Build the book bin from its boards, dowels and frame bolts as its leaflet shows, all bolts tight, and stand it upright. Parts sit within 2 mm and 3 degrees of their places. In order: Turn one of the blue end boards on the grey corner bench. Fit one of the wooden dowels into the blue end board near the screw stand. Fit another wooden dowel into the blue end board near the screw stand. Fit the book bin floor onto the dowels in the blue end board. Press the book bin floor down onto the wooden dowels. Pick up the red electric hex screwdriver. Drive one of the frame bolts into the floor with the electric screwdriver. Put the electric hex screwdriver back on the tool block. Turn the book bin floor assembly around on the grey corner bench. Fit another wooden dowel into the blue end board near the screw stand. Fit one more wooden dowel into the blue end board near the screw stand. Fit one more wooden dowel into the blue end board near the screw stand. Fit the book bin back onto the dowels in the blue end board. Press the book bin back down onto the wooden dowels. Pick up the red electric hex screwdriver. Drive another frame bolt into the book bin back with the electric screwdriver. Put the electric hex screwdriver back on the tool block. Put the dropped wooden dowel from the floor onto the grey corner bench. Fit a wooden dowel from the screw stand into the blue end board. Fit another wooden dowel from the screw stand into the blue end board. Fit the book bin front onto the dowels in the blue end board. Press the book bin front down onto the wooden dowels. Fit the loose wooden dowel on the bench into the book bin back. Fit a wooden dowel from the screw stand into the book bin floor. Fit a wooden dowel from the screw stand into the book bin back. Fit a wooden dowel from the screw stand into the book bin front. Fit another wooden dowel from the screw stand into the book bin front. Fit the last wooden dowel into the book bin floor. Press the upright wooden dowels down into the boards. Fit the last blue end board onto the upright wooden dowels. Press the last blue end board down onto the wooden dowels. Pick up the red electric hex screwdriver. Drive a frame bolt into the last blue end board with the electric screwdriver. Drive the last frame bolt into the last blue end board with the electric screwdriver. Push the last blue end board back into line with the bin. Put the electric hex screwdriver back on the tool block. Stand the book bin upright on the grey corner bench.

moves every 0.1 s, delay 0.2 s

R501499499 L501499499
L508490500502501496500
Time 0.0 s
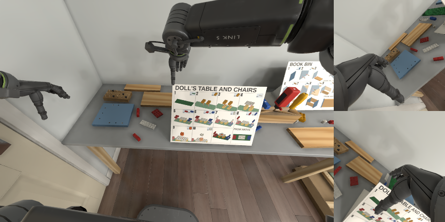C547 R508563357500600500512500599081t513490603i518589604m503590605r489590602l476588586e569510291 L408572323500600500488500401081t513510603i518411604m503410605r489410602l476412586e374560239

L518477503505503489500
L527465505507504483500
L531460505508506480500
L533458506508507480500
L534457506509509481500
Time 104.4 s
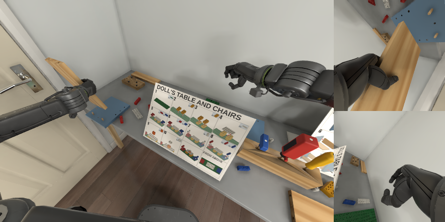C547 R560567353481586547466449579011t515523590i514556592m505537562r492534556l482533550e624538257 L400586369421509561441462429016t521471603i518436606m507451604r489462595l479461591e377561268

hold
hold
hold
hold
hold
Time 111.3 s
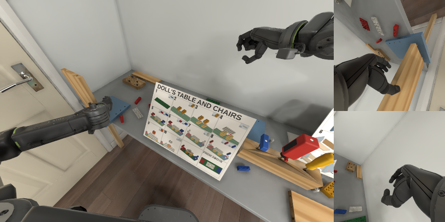C547 R561541352481586547466449579011t515523590i514556592m505537562r492534556l482533550e623528254 L417602357417514554447446434051t513492605i518427605m503430605r490430602l477428592e383571275

L500492501494493479500e498489501
L501491501494493479500
L502491501494493479500
L503490501494493479500
L506489501494493479500
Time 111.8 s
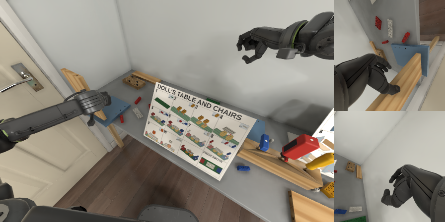C547 R561541352481586547466449579011t515523590i514556592m505537562r492534556l482533550e623528254 L418600357420541544440457433049t513492605i518430605m503430605r490430602l477428592e382567275

L509487501494493479500
L515485501494493479500
L520483501493493479500e506496512
L526481502493493479500e508493516
L530479502494493480500e509488518
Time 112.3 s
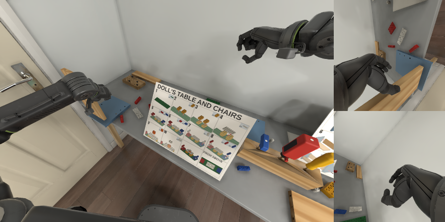C547 R561541352481586547466449579011t515523590i514556592m505537562r492534556l482533550e623528254 L421595357436571530436471429049t513492605i518430605m503430605r490430602l477428592e382565276

L532477502494493480500e509486518
L534476502494493480500e510485518
R500499499 L535476502494493479500e510484517
L535477502494493479500e509483515
L535477502494493479500e508481514
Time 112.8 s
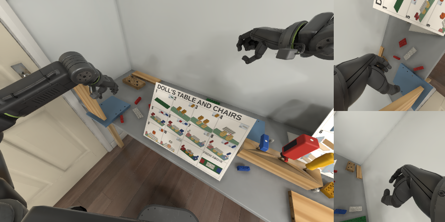C547 R561542352481586547466449579011t515523590i514556592m505537562r492534556l482533550e623528254 L435588358458589516437484424049t513492605i518430605m503430605r490430602l477428592e386560284

L534476502494493479500e508482513
Re499498501 L534476501494493479500e509484512
L532478501494493480500e509490511
L523485501496495486500e507496508
Le504499505
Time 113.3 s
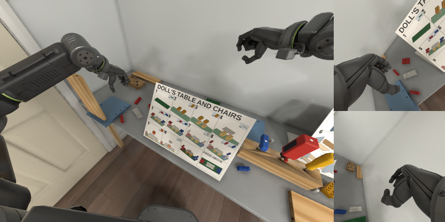C547 R561542352481586547466449579011t515523590i514556592m505537562r492534556l482533550e623528254 L451578359487599504442496418049t513492605i518430605m503430605r490430602l477428592e390553289

hold
hold
hold
hold
hold
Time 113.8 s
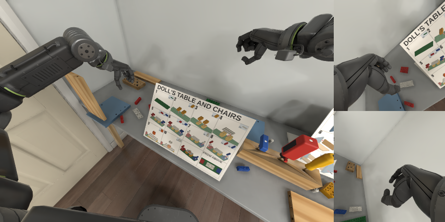C547 R561542352481586547466449579011t515523590i514556592m505537562r492534556l482533550e623528254 L457575359499600500446499416049t513492605i518430605m503430605r490430602l477428592e391552291

hold
L499500499
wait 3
Lt514489500i500512500m500512500r499512500l499510501
Lt517477499i501508502m499509502r498512501l499516501
Lt516468493i501517497m500516495r499516496l499516501
Lt510463484i500517496m501516494r501516495l501515499
Lt506467481i500517495m501516493r502515494l504514497
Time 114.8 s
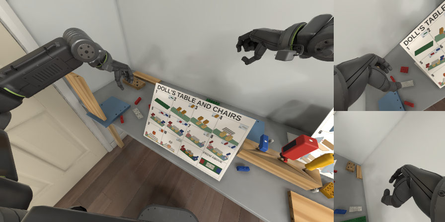C547 R561542352481586547466449579011t515523590i514556592m505537562r492534556l482533550e623528254 L457575360499600500446499416033t524483605i518437606m503438606r489438602l476437593e391552291

Li499516493m501514492r502514493l505513496
Lt502489492i498515492m501513491r502513492l505513495
Lt502496497i498514491m500513490r501513491l505512494
Lt502499499i498510492m500511489r501511490l504512493
Lt502499498i498507492m500510488r500510489l504511492
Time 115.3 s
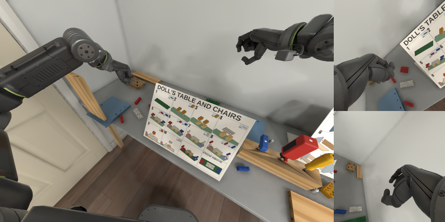C547 R561542352481586547466449579011t515523590i514556592m505537562r492534556l482533550e623528254 L457575360499600500446499416000t535441586i518462598m504460595r491461593l480458589e391552291

Li500504494m500509488r502509488l504509491
Li500503495m500507488r501508488l504506493
Lt502500499i500502494m500504490r501506488l503503494
Rt503501506i502494502m499496494r500498494l501499495 Lt506499497m500501493r501504490l503501495
Rt510514505i503488494m499498492 Lt513497491i500501495m500499494r500501492l504500496
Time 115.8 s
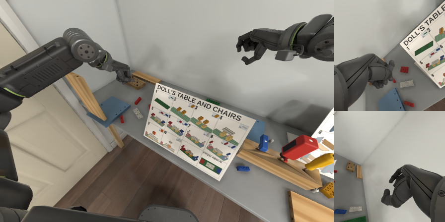C547 R561542352481586547466449579011t515523590i514556592m505537562r492534556l482533550e623528254 L457575360499600500446499416000t538439584i516473587m504476577r493477577l485475577e391552291

Rt510519500i503488493m499498492 Lt515495489i500501495m500498495r500500494l504500496
Rt509526492i502489492 Lt512496489i500501495m500498495r500499494l503500496
Rt506526489i500490491 Lt505499495i500500495m500498495r500499495l503500496
Rt504523489i499491491 Lt502500498i500500495m500498495r500498495l503500496
Rt502518491i498492490 Lt502499497i500500495m500498495r499498495l503500496
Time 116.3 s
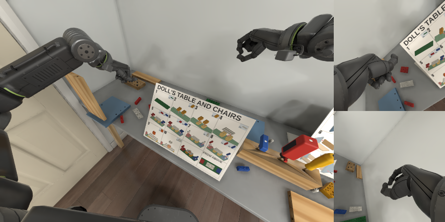C547 R561542352481586547466449579000t525539594i518544586m504534554r492532550l482532545e623528254 L457575360499600500446499416000t554435574i516475578m504476567r493479564l486477571e391552291

Rt501512494i499492490 Lt504497494i500499495m500497496r499498495l502500496
Rt500508496i499493490 Lt505496491i500499495m500497496r499498496l502499496
Rt499506497i499493490 Lt504496491i500499495m500497496r499497496l502499496
Rt500505498i499494490 Lt502496492i500499495m500497496r499497496l501499496
Rt503503498i499495490 Lt501497494i500499495m500497496r499497496l501499496
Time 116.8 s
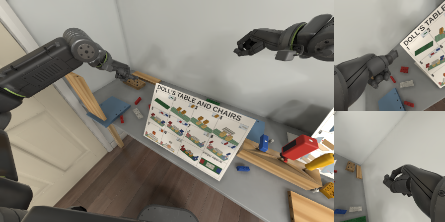C547 R561542352481586547466449579000t532555588i518537578m504534554r492532550l482532545e623528254 L457575360499600500446499416000t559432566i516475570m504472559r493475557l488477567e391552291

Rt506502498i500496490 Lt501498497i500498496m500496497r499497496l501499496
Rt506502498i500497490 Li500498496r499497496l501499496
Rt505501498i500499492 Li500498496l501499496
Rt504501498i500501494 Li501498496l500499496
Rt504501498i500502495 Li501497496l500499496
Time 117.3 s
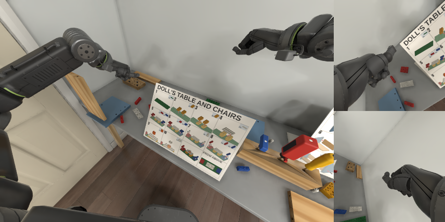C547 R561542352481586547466449579000t537560585i517530564m504534554r492532550l482532545e623528254 L457575360499600500446499416000t562428558i516472563m504466554r492469551l488475561e391552291

R499499499t503501498i500502496 Li501497497l500499496
Rt503501498i500503496 Li500497497l500499496
Rt503501498 Li500497497
Rt503500498i501502497 Li500497497l499499496
Rt503500498 Li500497497
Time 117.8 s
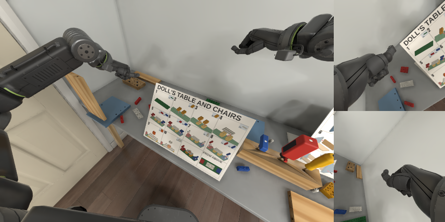C547 R561542352481586547466449579000t543561582i517533556m504534554r492532550l482532545e623528254 L457575360499600500446499416000t562428558i517468557m504466554r492468549l488474556e391552291

Rt503500498 Ll499498497
R500498498t503501498 L500498499l499498497
R500492499t503501498e499495502 L500492499l499498497e500492500
R500483499t503501498e499486502 L500483499l499498497e500483500
R500474499t503501498e499477502 L500474499l499498497e501476501
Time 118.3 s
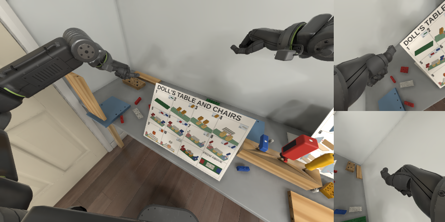C547 R561542352481586547466449579000t548562579i518535553m504534554r492532550l482532545e623528254 L457575360499600500446499416000t562428558i517464553m504466554r492468548l486473553e391552291

R500468498t503501498e499472501 L500467498l499498497e501472501
R500468498t502501498e499472501 L500468498l499498497e501472501
R499470498t502501497e499473502 L500471499l499498497e501473501
R500472499t502501497e499473502 L500473499l499498497e501474501
R500474499e499473501 L500473499e501474501
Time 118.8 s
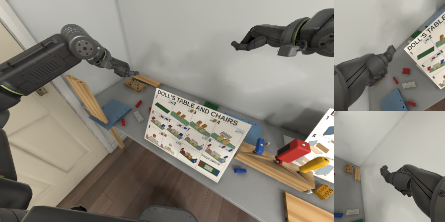C547 R561540352481586547466449579000t552563576i518535553m504534554r492532550l482532545e622526254 L457573359499600500446500416000t562427558i517464553m504466554r492468548l484471550e391549291

R500475499t503501497e499475501 L500475499l499499498e500475501
R500479498t504503495e500478501 L500479499e500478500
Rt505504493e501483501 L500487499e500484500
R500494499t505504492
Rt504504491
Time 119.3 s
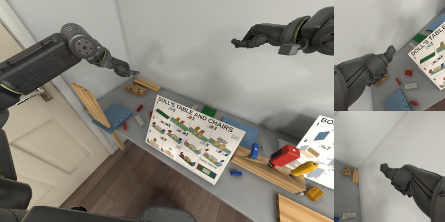C547 R561540352481586547466449579000t556565571i518535553m504534554r492532550l483532545e622527254 L457573360499600500446499416000t562427558i517464553m504466554r492469549l482469546e392550291

Rt503504492
Rt501503494
hold
L500498498
B500504500
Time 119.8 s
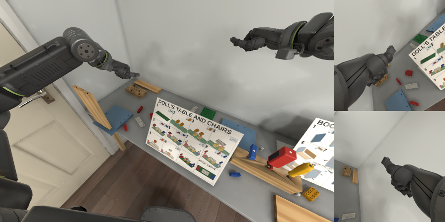C547 R561542352481586547466449579000t562571559i518535553m504534554r492532550l483532545e622528254 L457575360499600500446499416000t562427558i517464553m504466554r492469549l482468546e391551291

B501514500
B502526501
B502536501
B503545501
B504553502
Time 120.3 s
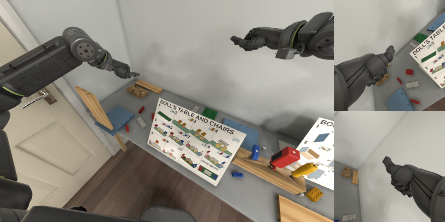C547 R560542352480586547466449579000t561572558i518535553m504534554r492532550l483532545e620528254 L456574360498600500446499416000t562427558i517464553m504466554r492469549l482468546e389551292

B504558502
B503561501
B504562501
B504561502
B503557502
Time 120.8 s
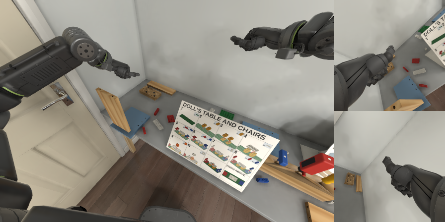C547 R561542352481586547466449579000t561572558i518535553m504534554r492532550l483532545e622528254 L457575359499600500446499416000t562427558i517464553m504466554r492469549l482468546e391551291

B503550502
B503542501
B502533501
B501523501
B501511500
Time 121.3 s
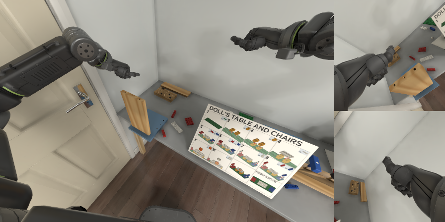C547 R561541352481586547466449579000t561572558i518535553m504534554r492532550l483532545e624528253 L457575359500600500446500416000t562427558i517464553m504466554r492469549l482468546e393551291

hold
hold
hold
hold
hold
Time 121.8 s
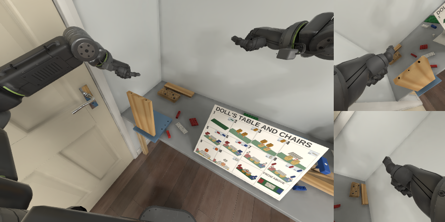C547 R561542352481586547466449579000t561572558i518535553m504534554r492532550l483532545e623528253 L457574359499600500446499416000t562427558i517464553m504466554r492469549l482468546e391551291

R480510499497498498500 L497503499
R464521498494496497500 L499507500
R452530498492495495500 L499510500
R448531498492494495500 L498511501
R446532498492494495500e474487535 L498510500500500499500
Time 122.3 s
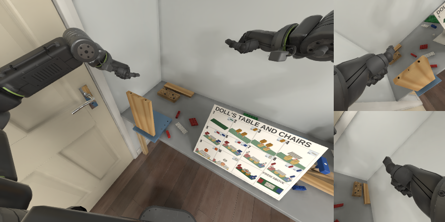C547 R556545352481588544464452580000t561572558i518535553m504534554r492532550l483532545e621527257 L457575360499600500446500416000t562427558i517464553m504466554r492469549l482468546e391552291

R446531497492494495500e471487535 L498510500
R447531497492494495500e468489536 L498510499
R448531497492494495500e466493537 L498510499
R448532497492494495500e463496538 L499511499
R447532497492494495500e460498537 L499511500
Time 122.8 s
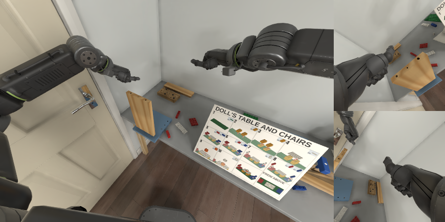C547 R533559351486594531453466581000t561572558i518535553m504534554r492532550l483532545e610521271 L456580360500600500446500416000t562427558i517464553m504466554r492469549l482468546e391553290

R447532498492494496500e457500536 L500512499
R447532498492494496500 L500512499
R448532497492494495500 L501512498
R448532497492494495500 L501512498
R448532497492494495500 L501511499
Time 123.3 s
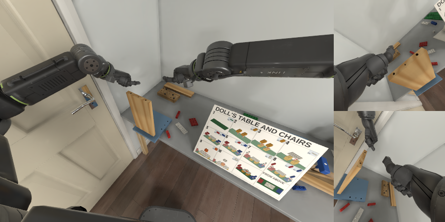C547 R510574350491598518444480580000t562572558i518535553m504534554r492532550l483532545e592520287 L456586360500600500446500416000t562427558i517464553m504466554r492469549l482468546e390555289

R448531498492494496500 L501512499
R448531498492494496500 L501512499
R451530498493494496500 L501511498
R466521498495496497500 L501507498
R483510498
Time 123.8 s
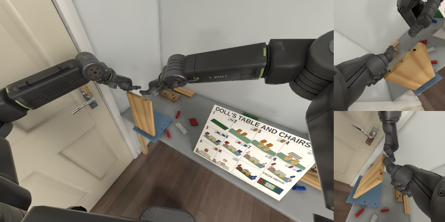C547 R487588349498600504436495577000t562572558i518535553m504534554r492532550l483532545e570526299 L456592360500600500446500416000t562427558i517464553m504466554r492469549l482468546e390557289

hold
hold
L502499499
hold
hold
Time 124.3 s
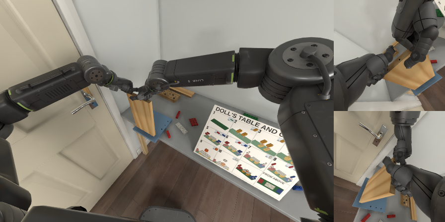C547 R478594348500600499433501574000t561572558i518535553m504534554r492532550l483532545e561530302 L456593360500600500446500416000t562427558i517464553m504466554r492469549l482468546e390558288

R501499499
R502499499
hold
R502499499
hold
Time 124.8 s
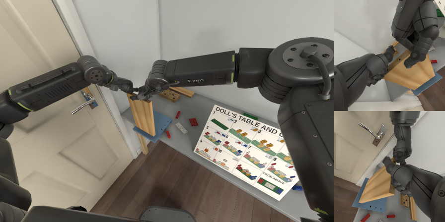C547 R479594349500600500433501574000t561572558i518535553m504534554r492532550l483532545e561530302 L456594360500600500446500416000t562427558i517464553m504466554r492469549l482468546e390558288

hold
R503504498 L502504498
R504509497501499501500 L504509497
R504512497 L504511497
R503511497 L503510498
R502510498500500500500e497503501 L502509499
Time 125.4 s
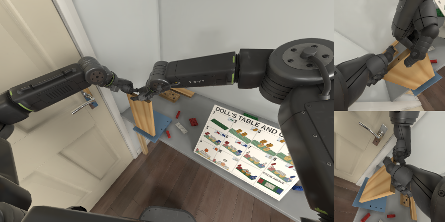C547 R479595349500600500433500574000t561572558i518535553m504534554r492532550l483532545e562531302 L456595360500600500446500416000t562427558i517464553m504466554r492469549l482468546e390558289

R501510498 L501510499500500500500m501500500
R501511500 L501511500
R502511500m501500500 L501511500m501500501
Lm500500502
Rm501500501 Lm499499503
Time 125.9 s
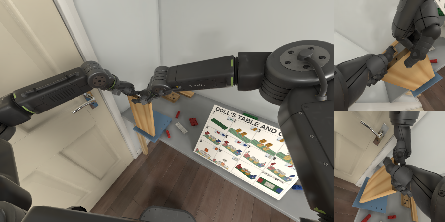C547 R479598349499600501433498574000t561572558i518535553m504534554r492532550l483532545e562532303 L457597361500600501446501416000t562427558i517464553m505466553r492469549l482468546e390560290

Lm499498503
Rm500500501 Lm499497503
Rm499500501 Lm499497503
R502509500m498501500 L501509500
R501511500 L501512500
R501514499m498502499 L501515500m500500502
